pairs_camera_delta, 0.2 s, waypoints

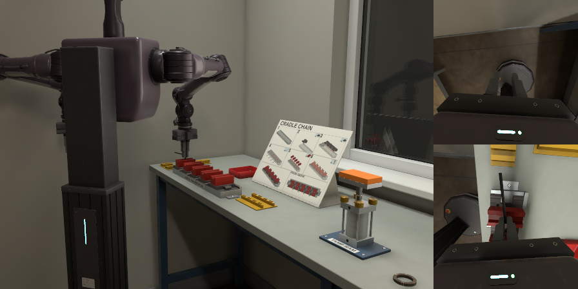R -148 48 1908, 0 98 17, 79 -10 60, 4. L -635 22 1783, 0 99 17, 95 -5 31, 26. Base. Camera 471, 0 -98 -17

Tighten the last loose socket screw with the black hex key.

R: position x=+1 y=+0 z=+1 rotation rx=-0.1 ry=+25.6 rz=+4.4 grip=-4 | L: position x=+0 y=+0 z=+0 | base forward=+0 left=+0 turn_left=+0.0
